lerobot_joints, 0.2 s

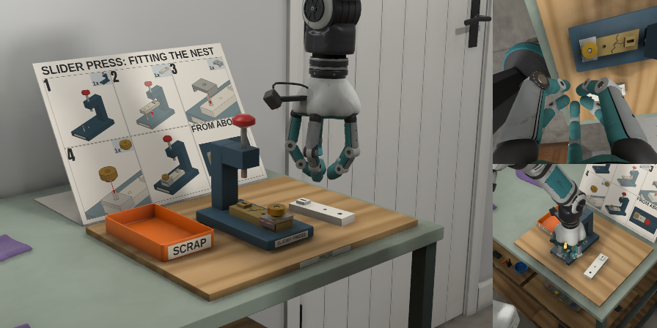R joints 18 35 115 8 32 66, 510 -124 122, 0 7 -100, -1 -100 -7, 24, tips 0 -26 144, 16 -5 142, 10 14 142, -10 14 142, -16 -5 142. Torso joints 748. Base. Camera 120 996 475, 41 -87 -28, -91 -42 -1
{"j1.pos": 17.6, "j2.pos": 34.7, "j3.pos": 115.1, "j4.pos": 7.8, "j5.pos": 31.5, "j6.pos": 66.3, "grip.pos": 15, "thumb_x.pos": 0.0, "thumb_y.pos": -26.0, "thumb_z.pos": 143.7, "index_x.pos": 16.1, "index_y.pos": -5.1, "index_z.pos": 142.1, "middle_x.pos": 9.6, "middle_y.pos": 13.9, "middle_z.pos": 142.1, "ring_x.pos": -9.6, "ring_y.pos": 13.7, "ring_z.pos": 142.1, "little_x.pos": -16.1, "little_y.pos": -5.2, "little_z.pos": 142.1, "t1.pos": 748.5, "forward.pos": 0.0, "left.pos": 0.0, "turn_left.pos": 0.0}

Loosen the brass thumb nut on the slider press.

{"j1.pos": 13.7, "j2.pos": 35.5, "j3.pos": 115.5, "j4.pos": 1.0, "j5.pos": 26.9, "j6.pos": 82.0, "grip.pos": 10, "thumb_x.pos": 0.0, "thumb_y.pos": -16.0, "thumb_z.pos": 140.7, "index_x.pos": 7.1, "index_y.pos": -2.1, "index_z.pos": 137.1, "middle_x.pos": 3.7, "middle_y.pos": 5.9, "middle_z.pos": 137.1, "ring_x.pos": -3.7, "ring_y.pos": 5.7, "ring_z.pos": 137.1, "little_x.pos": -7.1, "little_y.pos": -2.2, "little_z.pos": 137.1, "t1.pos": 748.5, "forward.pos": 0.0, "left.pos": 0.0, "turn_left.pos": 0.0}
